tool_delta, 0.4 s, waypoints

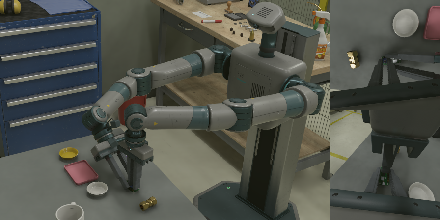R -69 1012 1305, 53 64 -56, -73 0 -69, 29. L -55 1004 1291, 0 100 0, -70 0 72, 14. Camera 1029, 2 48 88, 100 -5 0

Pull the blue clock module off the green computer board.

R497500503500500500491 L500500497500500500493
